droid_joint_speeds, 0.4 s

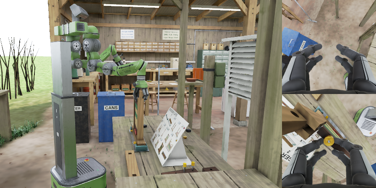R joints 74 12 59 33 132 131 -49, 226 -688 1027, 0 0 -100, -31 95 0, 23, tips 18 -19 147, 18 20 147, -18 15 146, -18 -15 146. L joints 5 5 71 52 138 114 -147, 670 265 1208, 56 12 -82, -14 -96 -23, 37, tips 18 27 147, 18 -26 146, -18 -26 146, -18 26 146. Torso joints 840. Base. Camera -765 -1966 1364, 60 78 -18, 79 -61 1

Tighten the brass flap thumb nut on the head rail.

[0.02, -0.18, 0.32, -0.20, 0.06, -0.10, -1.52, 0.79, 0.000, -0.012, 0.003, 0.000, 0.009, 0.001, 0.000, 0.005, 0.001, 0.000, -0.004, 0.000, 0.00, 0.00, 0.00, 0.00, 0.00, 0.00, 0.00, 0.71, 0.000, 0.000, 0.000, 0.000, 0.000, 0.000, 0.000, 0.000, 0.000, 0.000, 0.000, 0.000, 0.000, 0.000, 0.000, 0.000]
